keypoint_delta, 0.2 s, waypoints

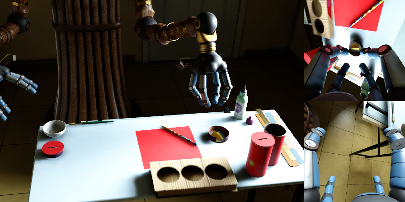R -532 897 1321, 66 74 -15, -33 10 -94, 195, tips 0 -110 179, 109 0 179, 0 109 179, -109 0 179. L 238 774 1166, 12 90 -43, -85 31 42, 49, tips 0 35 179, 34 0 179, 0 -34 179, -34 0 179. Camera 904, 1 56 83, 100 -3 0

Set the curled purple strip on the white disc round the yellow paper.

R500500500500501499500500499 L502495508495502505503501501t500500500i500500500m500500500r500500500
